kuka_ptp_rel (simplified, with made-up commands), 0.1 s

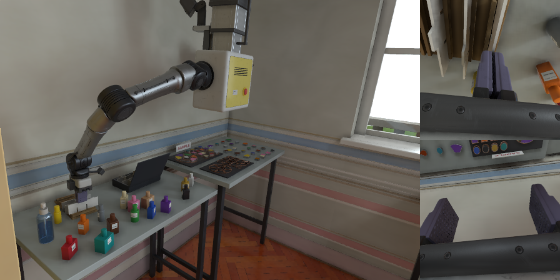R joints 120 74 -84 140 -57 105 -109, 281 -301 1442, 0 0 -100, 0 100 0, 94. L joints 26 76 -77 77 85 -39 82, 306 611 909, 0 0 -100, -98 18 0, 2. Torso joints 585. Base. Camera -643 1210 1476, 48 -84 -26, -85 -52 7

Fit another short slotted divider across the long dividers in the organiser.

L: PTP_REL {A1 0.86, A2 1.76, A3 0.45, A4 4.11, A5 -2.19, A6 -1.66, A7 0.80}
L: GRIP(0.0)
